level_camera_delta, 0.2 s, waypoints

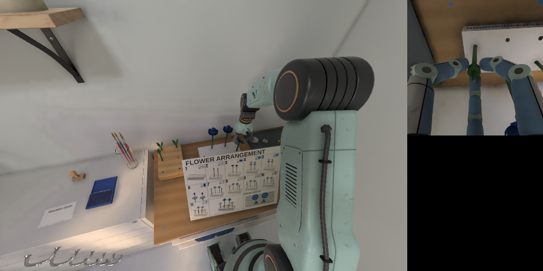R 200 570 501, 0 100 0, -93 0 36, 18, tips 0 -18 146, 14 8 146, -15 8 146. Base. Camera 1509, 0 72 69, 100 0 0

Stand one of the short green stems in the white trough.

R500493500500500500511t500494500i507504500m493504500
